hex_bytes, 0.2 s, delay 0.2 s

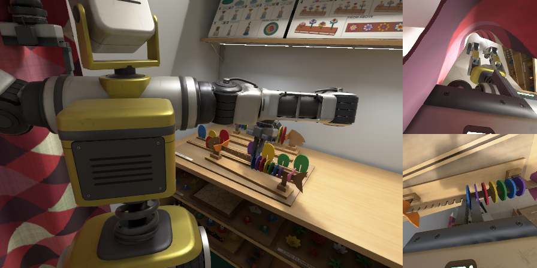R 234 401 770, -18 97 -19, 72 0 -70, 9. L -395 87 555, 0 100 0, 98 0 22, 110. Base. Camera 520, 1 38 92, 100 -3 0

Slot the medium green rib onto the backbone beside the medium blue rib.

88A83673881184EA04EA4800800800800800800000800800800
